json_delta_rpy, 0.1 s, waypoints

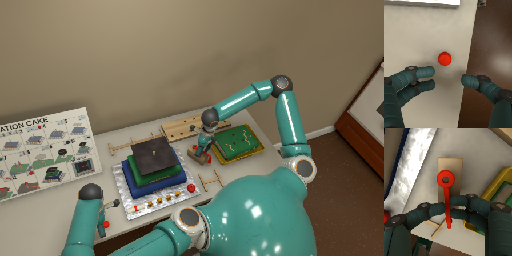R 418 -52 72, 1 -1 -100, 46 -89 1, 5, tips 0 -12 129, 12 10 130, -12 11 130. L 312 455 38, -1 1 -100, -100 9 1, 38, tips 0 28 129, 12 -27 131, -12 -27 130. Base. Camera -171 463 1133, 52 -39 -76, -48 -87 11

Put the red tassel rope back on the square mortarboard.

{"right": {"position": {"x": -0.5, "y": -0.1, "z": 33.8}, "grip": 0.02, "thumb": {"thumb_x": 0.0, "thumb_y": 1.8, "thumb_z": -1.0}, "index": {"index_x": 0.0, "index_y": -1.3, "index_z": -0.5}, "middle": {"middle_x": 0.0, "middle_y": -1.3, "middle_z": -0.5}}, "left": {"position": {"x": -0.1, "y": -0.2, "z": 0.1}, "rotation": {"roll": 0.3, "pitch": -0.2, "yaw": 0.1}, "thumb": {"thumb_x": 0.0, "thumb_y": 0.2, "thumb_z": -0.3}, "index": {"index_x": 0.0, "index_y": -0.2, "index_z": 0.3}, "middle": {"middle_x": 0.0, "middle_y": 0.7, "middle_z": 0.0}}, "base": {"forward": 0.4, "left": -0.5, "turn_left": 0.0}}
